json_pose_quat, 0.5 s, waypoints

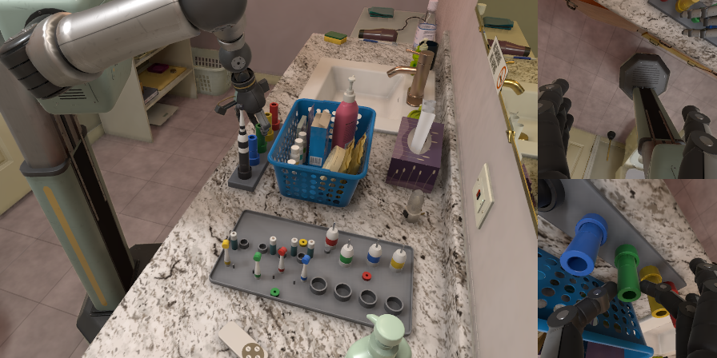R 464 -11 101, 24 17 -96, -47 88 4, 23, tips 0 -20 144, 23 77 145, 0 21 146, -23 79 145. L 301 207 345, 0 0 -100, 0 -100 0, 126, tips 0 76 145, 23 -74 147, 0 -74 147, -23 -74 147. Base. Camera 432 -914 670, 5 76 -64, 100 -6 0
{"right": {"position": [0.464, -0.011, 0.101], "rotation": [0.138, -0.235, 0.961, 0.053], "gripper": 0.023, "thumb": [0.000, -0.020, 0.144], "index": [0.023, 0.077, 0.145], "middle": [0.000, 0.021, 0.146], "ring": [-0.023, 0.079, 0.145]}, "left": {"position": [0.301, 0.207, 0.345], "rotation": [0.000, 1.000, 0.000, -0.001], "gripper": 0.126, "thumb": [0.000, 0.076, 0.145], "index": [0.023, -0.074, 0.147], "middle": [0.000, -0.074, 0.147], "ring": [-0.023, -0.074, 0.147]}, "base": [0.000, 0.000, 0.000]}

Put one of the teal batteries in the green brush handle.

{"right": {"position": [0.464, -0.011, 0.116], "rotation": [0.135, -0.232, 0.962, 0.054], "gripper": 0.037, "thumb": [0.000, -0.028, 0.145], "index": [0.023, 0.101, 0.131], "middle": [0.000, 0.028, 0.146], "ring": [-0.023, 0.101, 0.131]}}
